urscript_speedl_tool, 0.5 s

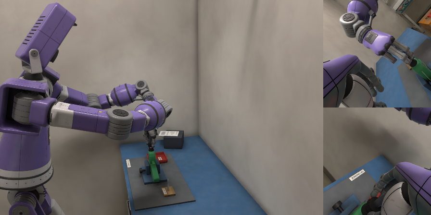R -76 595 1349, 1 100 0, -48 0 88, 25, tips 15 27 124, 25 67 125, 6 66 125, -10 41 57. L -38 536 1493, 37 91 -20, -24 30 92, 18, tips 15 -30 125, 24 -63 125, 6 -63 125, -10 -40 66. Base. Camera 771, -1 29 96, 100 4 0

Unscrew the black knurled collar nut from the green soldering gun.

speedl(in_tool([0.001, 0.000, 0.001, 0.01, 0.02, 1.56]), a=5) # right
rq_move(174) # right
set_thumb([0.000, -0.006, 0.001]) # right
set_index([0.000, 0.002, 0.000]) # right
set_middle([0.000, 0.005, 0.000]) # right
set_ring([0.000, -0.003, 0.011]) # right
speedl(in_tool([0.000, 0.000, 0.000, 0.00, 0.00, 0.00]), a=5) # left
rq_move(207) # left
set_thumb([0.000, 0.000, 0.000]) # left
set_index([0.000, 0.000, 0.000]) # left
set_middle([0.000, 0.000, 0.000]) # left
set_ring([0.000, 0.000, 0.000]) # left
set_base([0.000, 0.000, 0.000])
